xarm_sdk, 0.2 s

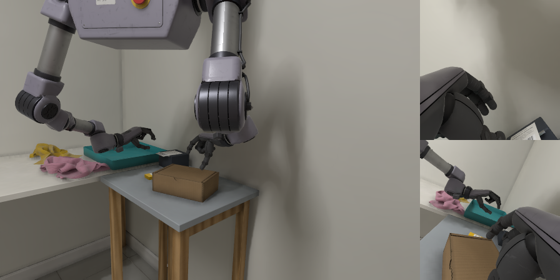R 220 -101 152, 5 47 -88, 61 68 40, 52, tips 15 1 124, 25 91 126, 5 43 74, -11 40 66, -27 38 60. L 443 195 143, 70 -48 -53, -44 30 -85, 33, tips 15 -22 124, 23 -70 125, 5 -70 126, -11 -40 66, -27 -38 59. Base. Camera -634 -351 391, 96 23 -19, 24 -97 4
right.set_servo_cartesian([220.2, -101.4, 151.8, 155.8, -14.8, 144.8])
right.set_gripper_position(457)
right.move_thumb(14.7, 0.8, 124.4)
right.move_index(24.6, 91.5, 125.6)
right.move_middle(5.0, 43.5, 74.0)
right.move_ring(-11.3, 40.3, 65.9)
right.move_little(-27.1, 38.0, 59.5)
left.set_servo_cartesian([443.3, 195.4, 143.2, -121.9, -0.2, -124.5])
left.set_gripper_position(293)
left.move_thumb(15.4, -22.1, 124.1)
left.move_index(22.5, -70.0, 125.1)
left.move_middle(5.0, -70.4, 125.5)
left.move_ring(-11.3, -40.4, 66.5)
left.move_little(-27.1, -37.7, 59.4)
base.move(0.0, 0.0, 0.0)

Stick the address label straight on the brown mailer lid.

right.set_servo_cartesian([220.5, -101.6, 151.8, 155.8, -14.8, 144.8])
right.set_gripper_position(455)
right.move_thumb(14.6, 0.9, 124.4)
right.move_index(24.2, 90.7, 125.3)
right.move_ring(-11.4, 40.3, 65.2)
right.move_little(-27.1, 38.0, 59.6)
left.set_servo_cartesian([445.2, 194.1, 138.7, -122.0, -0.2, -124.6])
left.set_gripper_position(277)
left.move_thumb(15.3, -24.0, 124.8)
left.move_index(22.6, -70.5, 125.5)
left.move_middle(5.0, -70.5, 125.6)
left.move_ring(-11.3, -40.4, 66.6)
left.move_little(-27.1, -36.9, 59.5)
